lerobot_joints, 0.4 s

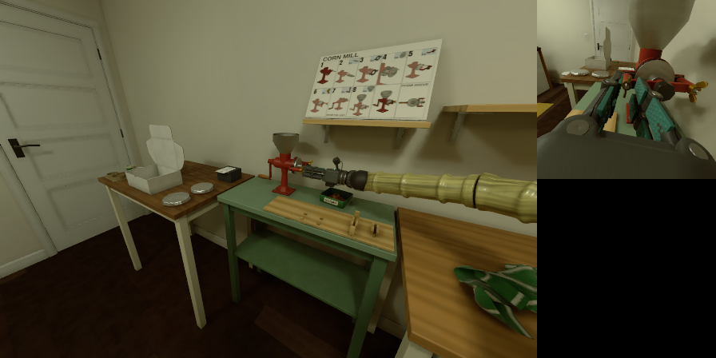R joints 118 41 52 83 47 -33 75, 964 -114 1015, 46 89 0, 87 -45 -21, 22. Torso joints 396. Camera 144 7 1285, 93 7 -36, 8 -100 0
{"j1.pos": 118.4, "j2.pos": 41.1, "j3.pos": 52.5, "j4.pos": 83.5, "j5.pos": 46.7, "j6.pos": -32.8, "j7.pos": 75.0, "grip.pos": 20, "t1.pos": 396.4}

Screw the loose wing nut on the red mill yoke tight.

{"j1.pos": 120.5, "j2.pos": 50.8, "j3.pos": 55.9, "j4.pos": 94.8, "j5.pos": 45.2, "j6.pos": -21.9, "j7.pos": 65.3, "grip.pos": 64, "t1.pos": 396.9}
